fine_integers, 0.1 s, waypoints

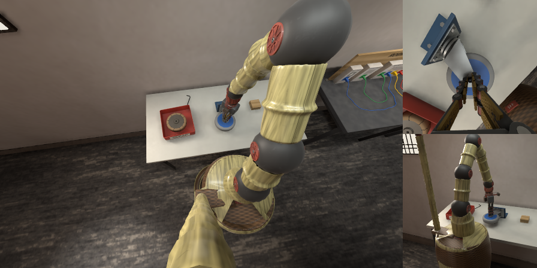R 452 11 926, 0 -1 -100, -70 -72 0, 10. Camera 34 190 1727, 36 -1 -93, -3 -100 0
45155,1130,92577,29071,-11766,45,974

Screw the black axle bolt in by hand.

44996,1092,92570,25441,-18366,7,0
